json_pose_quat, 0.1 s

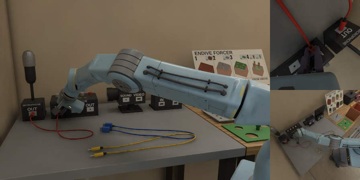R 887 -18 42, 66 3 -75, 56 64 52, 12. Camera 62 598 372, 56 -79 -24, -82 -58 0
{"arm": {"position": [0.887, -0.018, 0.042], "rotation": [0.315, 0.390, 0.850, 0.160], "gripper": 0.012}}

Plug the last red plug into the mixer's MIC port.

{"arm": {"position": [0.885, -0.017, 0.043], "rotation": [0.314, 0.393, 0.850, 0.156], "gripper": 0.024}}
